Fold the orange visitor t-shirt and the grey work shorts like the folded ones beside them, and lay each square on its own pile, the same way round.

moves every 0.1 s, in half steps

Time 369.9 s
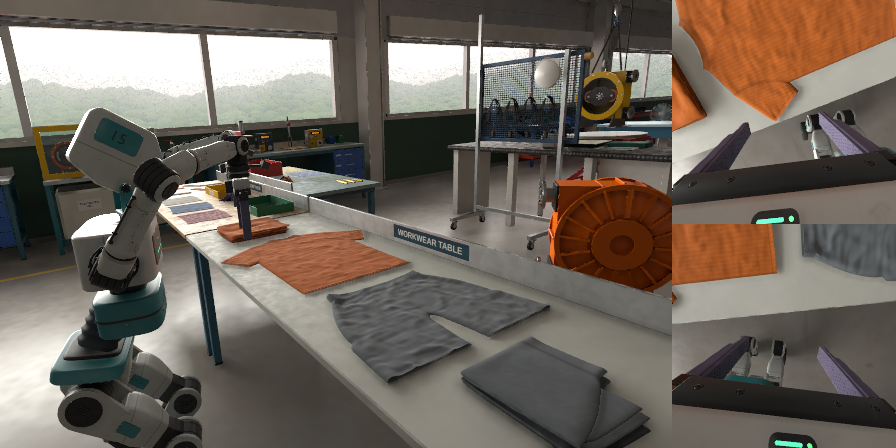C514 R421583573500600500529500404128e386529508 L388582690500600500530500404128e316536690

hold
B505500500
B518500500
B530500500
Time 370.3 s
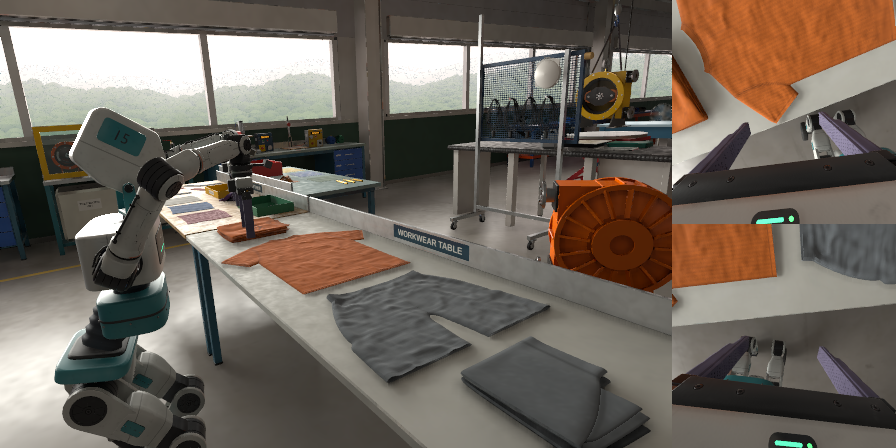C514 R425583575500600500529500404128e388529509 L392582691500600500530500404128e319536691

B534500500
B525500500
hold
hold
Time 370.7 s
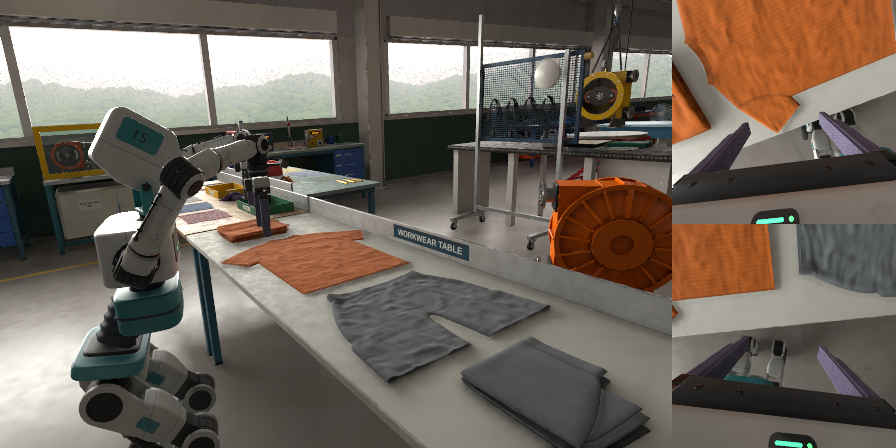C514 R434583577500600500529500404128e399529512 L401583694500600500530500404128e329536694

hold
hold
hold
hold
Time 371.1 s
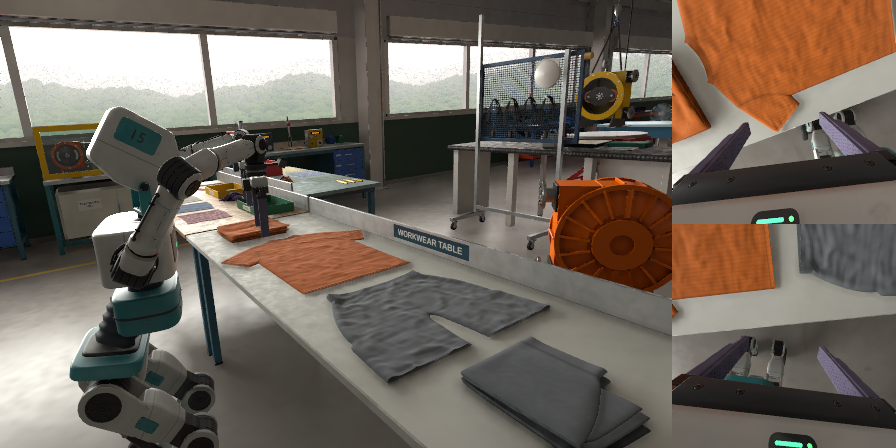C514 R433583577500600500529500404128e398529512 L400582694500600500530500404128e328536694

R501504502500502500500 L498504500500502500500
R505508505500506500495 L496508501500506500495
R510516509500512500500 L491516502500512500500
R514522511500516500489 L487522501500516500489
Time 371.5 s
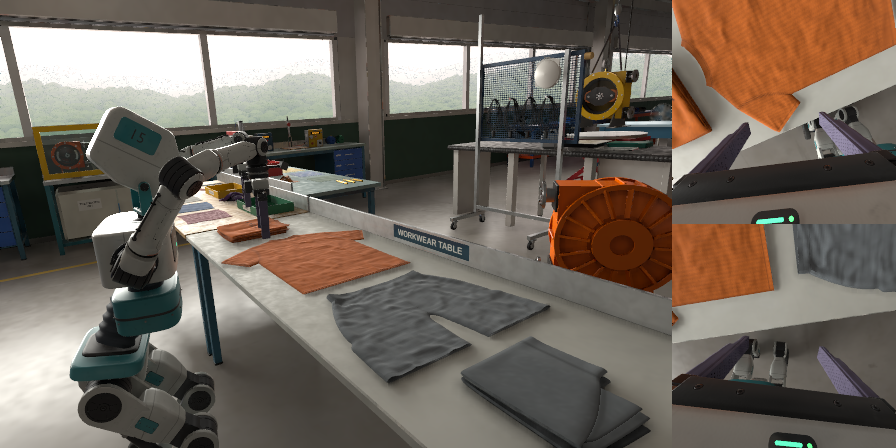C514 R435586578500600500523500403126e399529513 L399585694500600500523500403119e327537695

R519530517500520500500 L485530503500520500500
R522536520500526500491 L481536504500526500492
R527542525500530500500e524516522 L476542505500530500500
R529546527500534500493e527520525 L475546502500534500492
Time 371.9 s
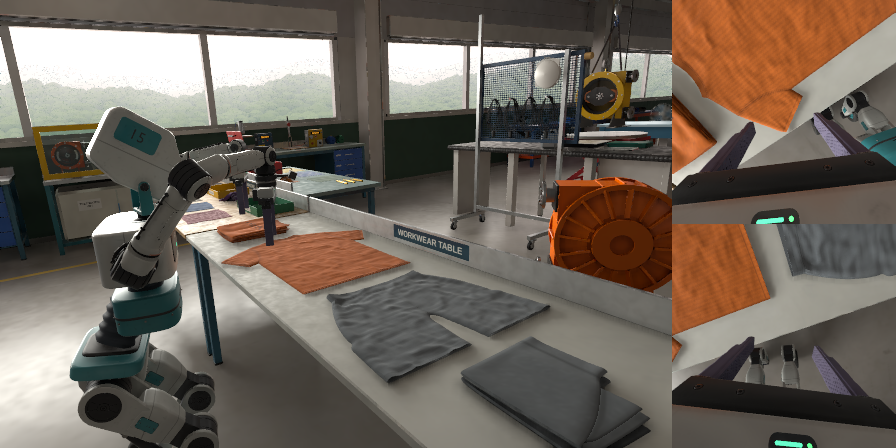C514 R440594583499600500503500400101e402532517 L394593695500600500503500400101e322542700

R531548528500534498500 L474548504500534500500
R531548528500534498492 L474548504500534500492
R531548528500536500500e527526527 L472548504500536500500
R531548528500536500492e531530526 L474550504500536502492
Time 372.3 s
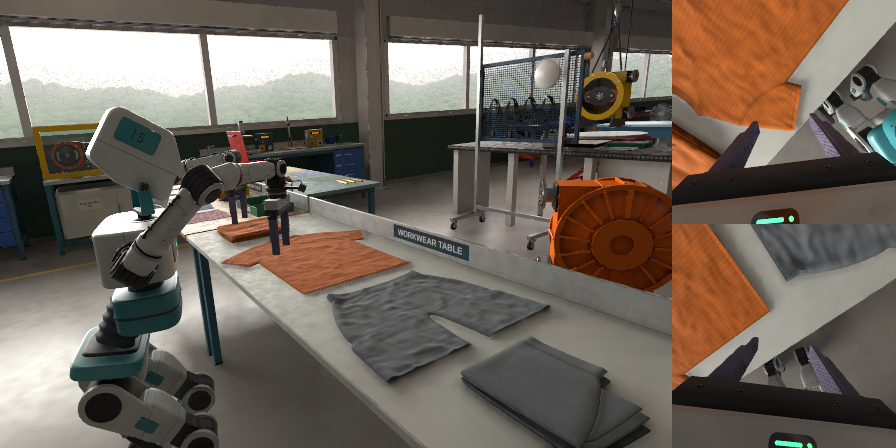C514 R446605589499600499476499403086e408536524 L389604695501600500476500403085e316550706

R531548528500534498500e522524528 L474550504500534502500
R531546528500534498492 L472550504500534500492
R531546526500534500500e524532528 L472548504500534500500
R531548528502534500492e527536527 L474548504500534500492
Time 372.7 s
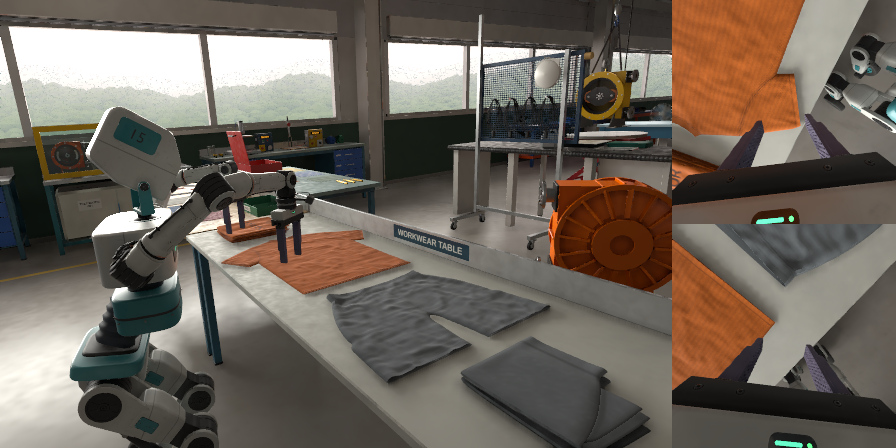C514 R453615595499600499451499413070e413542531 L383615696500600500451500413069e311559710

R531550528502534499500 L474548504500534502500
R531548528500534498492 L472548504500534502492
R531546528500534498500e518536535 L474548504500536500500
R531548526500534500494e519544531 L474548504500534500494
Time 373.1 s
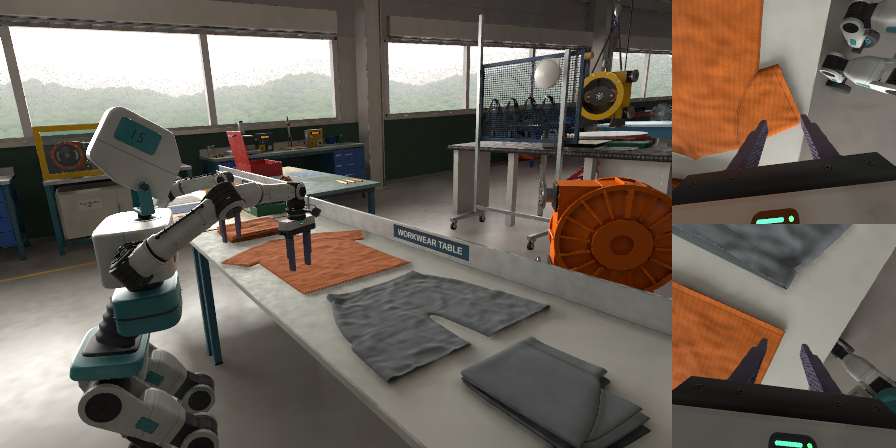C514 R460626601500600500430500428055e417550539 L377626697500600500430500429055e306570714

R527544525500532500500e515540532 L476544505500530500500
R524538522500528498496e510532529 L479540503500528500496
R520530519500522498500e509530523 L481532502500524500500
R517526514500518498500e511530515 L487524503500518500500
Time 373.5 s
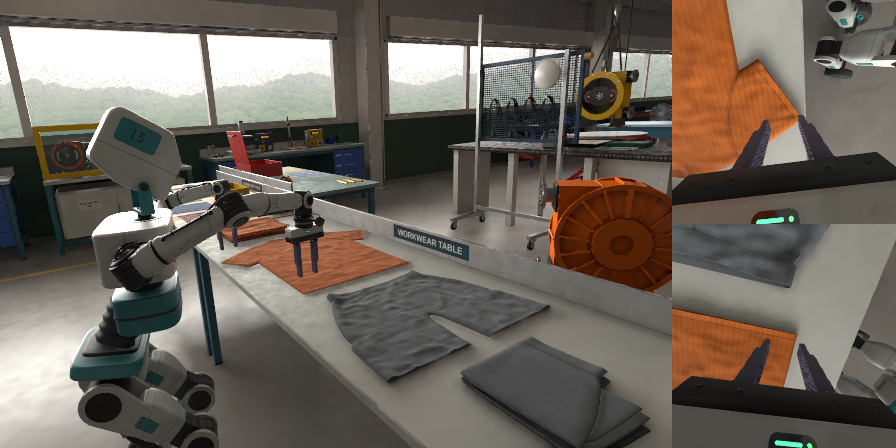C514 R465634606500600500417500444051e420558545 L373634698501600500417500444051e301582715

R512518509500512498500 L491516502502512500500
R507510506500508500500 L494512501501506502500
L496504501500502502500
hold
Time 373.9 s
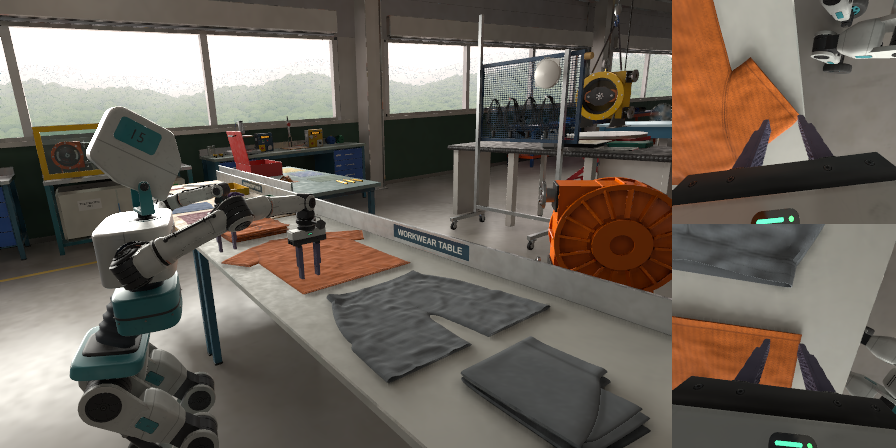C514 R466636607500600500414500448051e421562548 L372636698500600500415500448051e301585715

R500500500 L500500500
hold
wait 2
Le496494499
Le497482497
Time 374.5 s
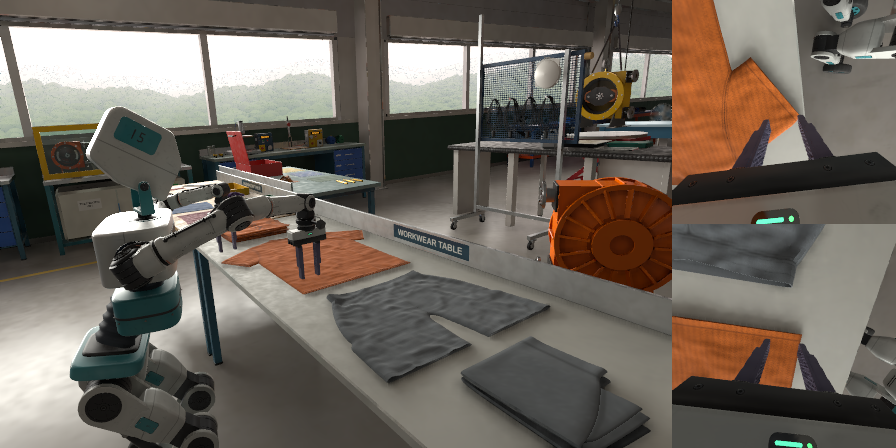C514 R466636607500600500415500448051e421562547 L372636698500600500415500448051e300584715

Le493476496
Le493470494
Le492460492
Le491446488
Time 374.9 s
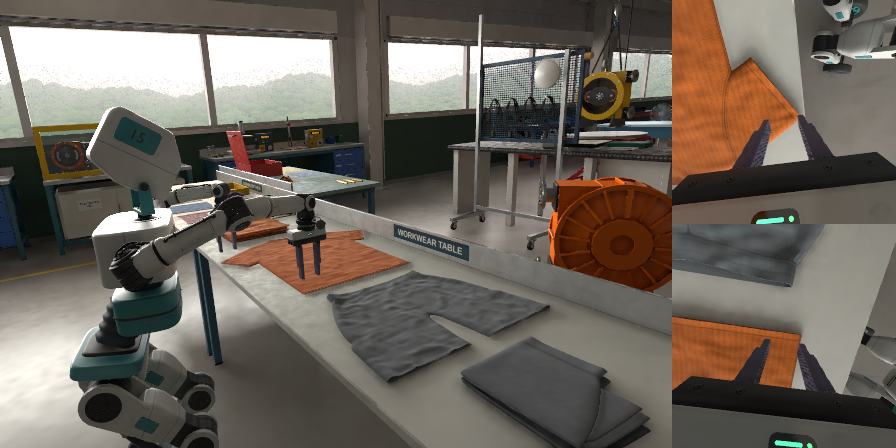C514 R466636607500600500415500448051e421562547 L372636698500600500415500448051e299577714

Le490434481
Le493426476
Le499422471
Le501424467
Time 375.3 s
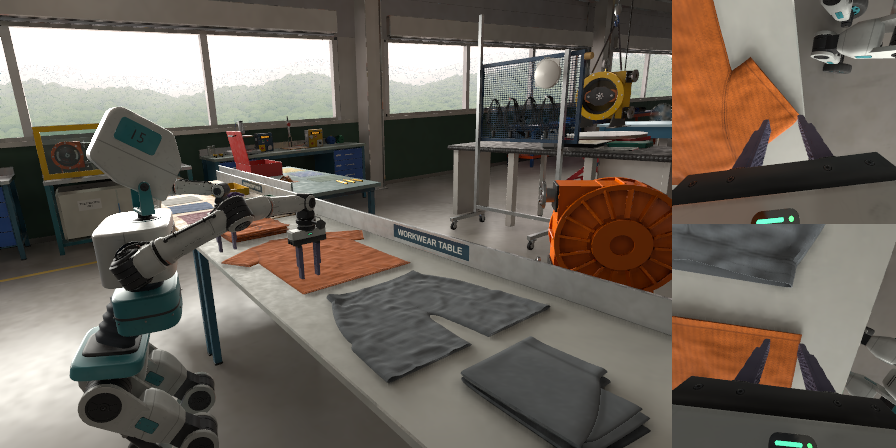C514 R466636607500600500415500448051e421562547 L372636698500600500415500448051e298561709

Le502446474
hold
hold
R500508500 L502508500
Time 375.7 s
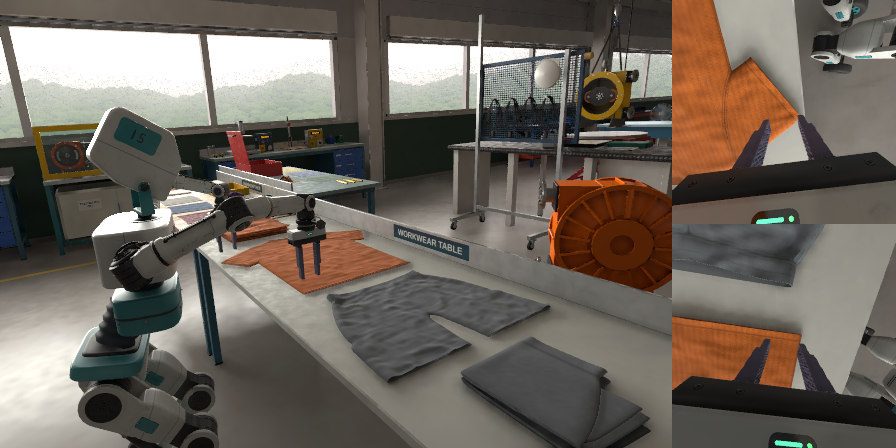C514 R466636607500600500415500448051e421562547 L372636698500600500415500448051e298554705

R500516500 L501516502
R500526500 L501524502
R500532500 L501530502500502498500
R500536500 L501534502
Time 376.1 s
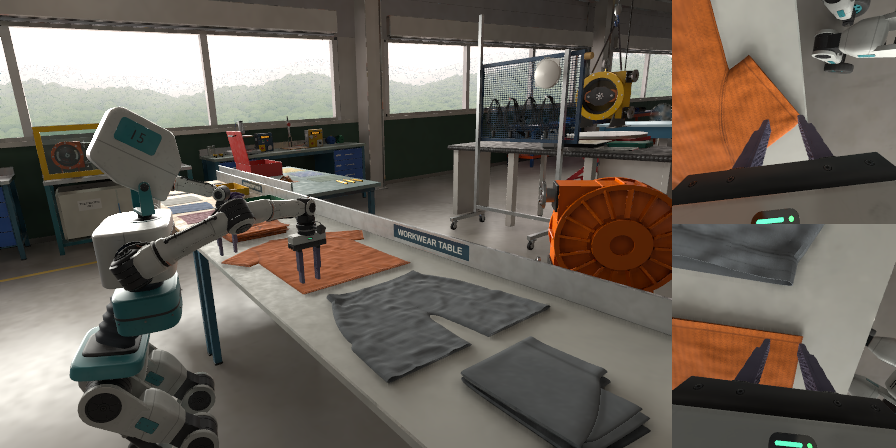C514 R466641607500600500415500448051e422564547 L372641698500600500414500448051e299556707

R500534500 L501534502
R500528500502500499500 L500528502e507504504
R500520498 L501520502
hold
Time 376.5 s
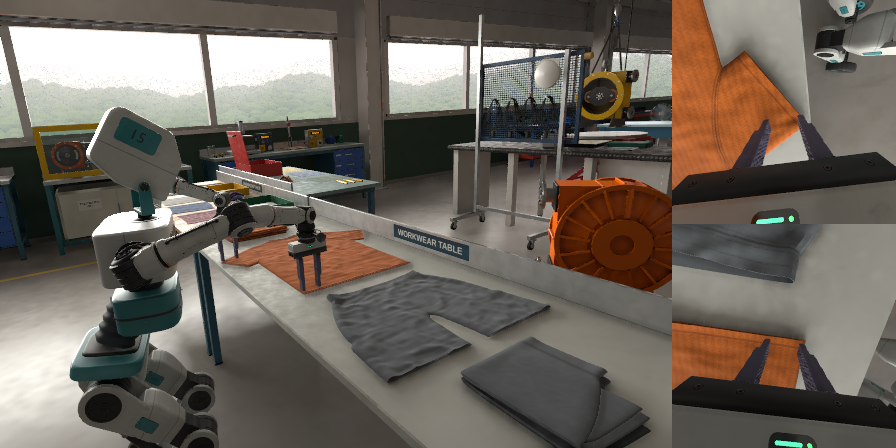C514 R466647607500600501415501448051e423566546 L372647699500600500414500449051e300558708

R500502500
L500500500
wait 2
R500502502 L500502500
R500504500 L500506500
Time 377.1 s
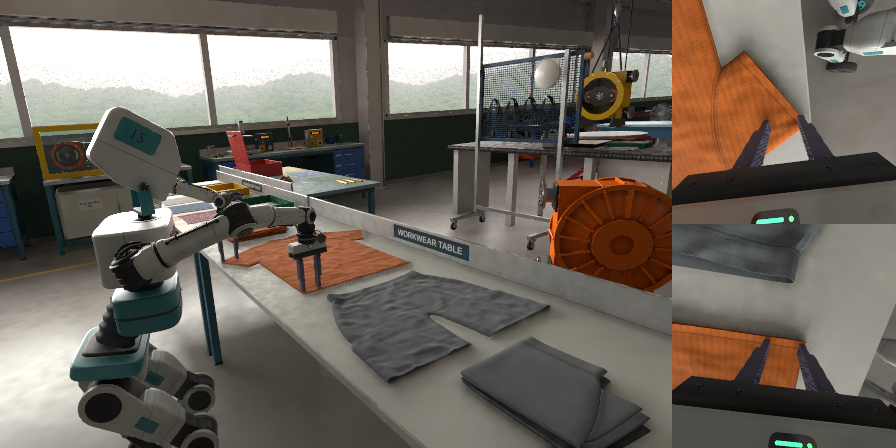C514 R466647607500600501415501448051e423566546 L372647699501600500414500448051e300558708

R500504500 L500508500
L500506500
R500502500 L500506500
R500504500 L498506500500500500497
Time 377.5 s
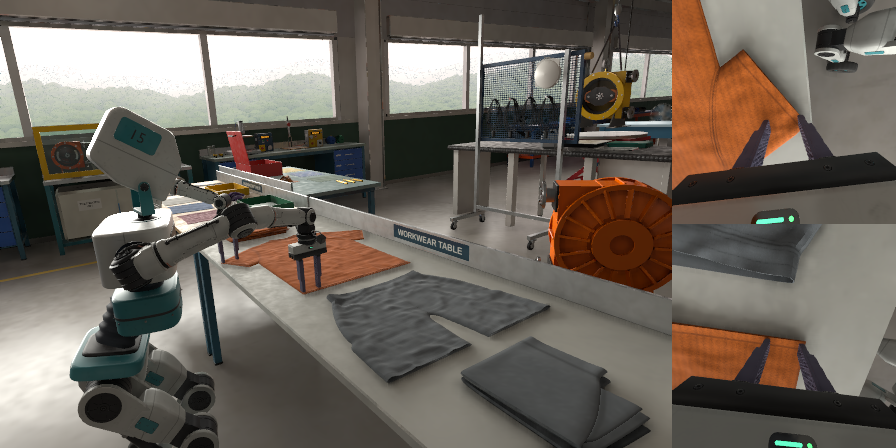C514 R466648607500600501415501448051e423566546 L372649699500600500414500449051e301559708

L498506500500500500509
R502502500500500500497 L500508500
R502504500
R500504502 L500506500
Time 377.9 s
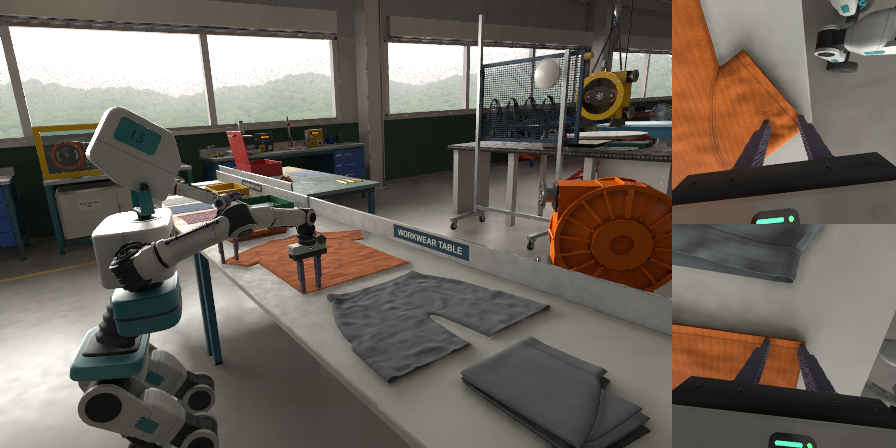C514 R466649607500600501415501448051e423567546 L372649699500600500414500449050e301559709

R500504502500500500496
hold
R500504500500500502503
hold
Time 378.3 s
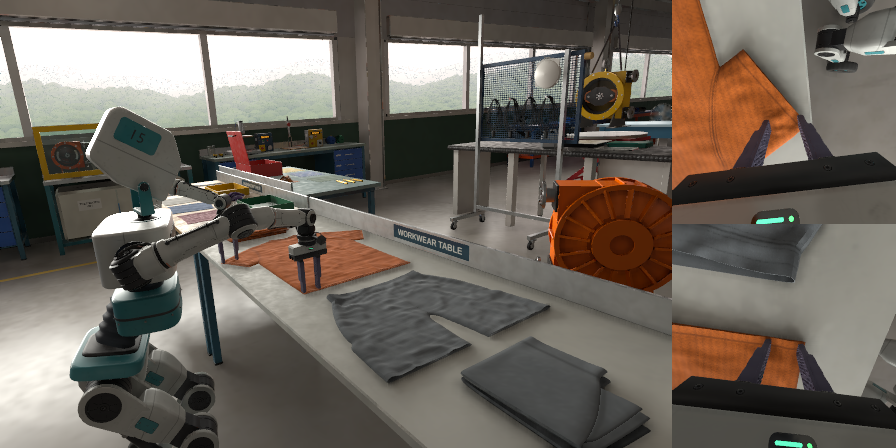C514 R466649607500600501415501448047e423567546 L372649699501600500414500449050e301559709

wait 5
R500506500
hold
R500508500 L500508500
hold
hold
R500508500498500500492 L500508500500500500493
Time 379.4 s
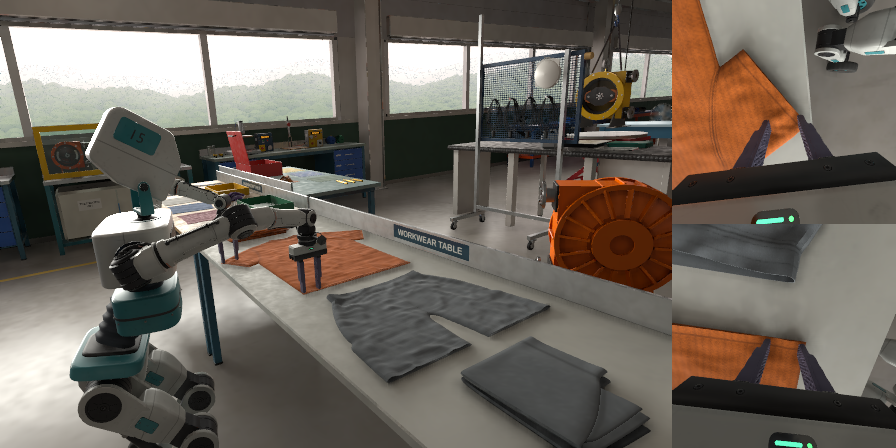C514 R466649607500600501415501448050e423567547 L372649699501600500414500449050e301559709

hold
hold
R498510500
hold
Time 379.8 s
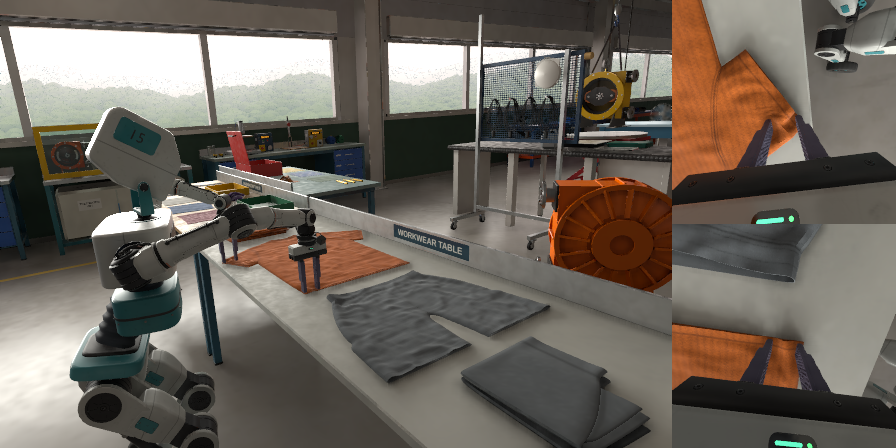C514 R466649607501600500414501448042e423567547 L372649699501600500414500449043e301559709

R500508500
R500508500500500502495 L500508500500500500493
hold
R498510500
hold
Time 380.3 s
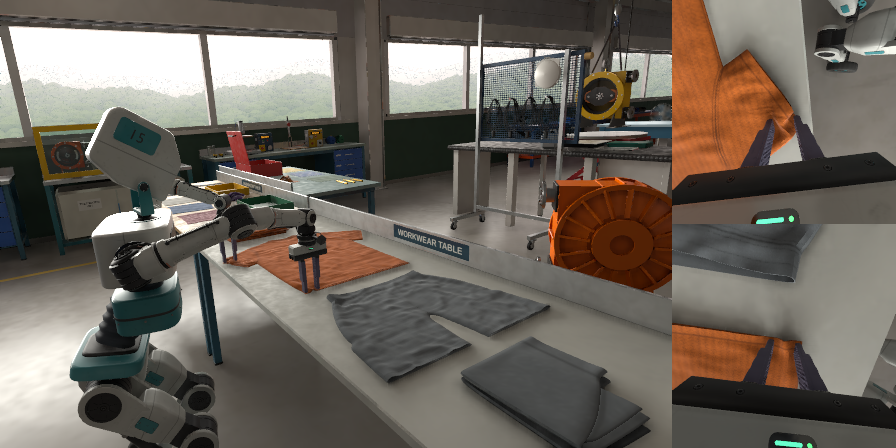C514 R466649607501600500414501448038e423567547 L372649699501600500414500449037e301559709

R498508500500500502493 L500508502500498500494
hold
hold
hold
R500508500500500500494 L500508500500500500494
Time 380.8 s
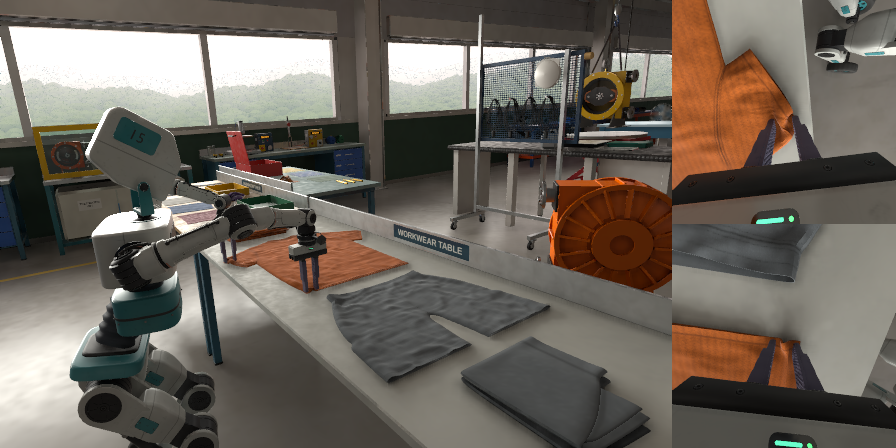C514 R466649607500600500414501448031e423567547 L372649699501600500415500448031e301559709

hold
hold
hold
R500510500500500502493 L500508502500500500493
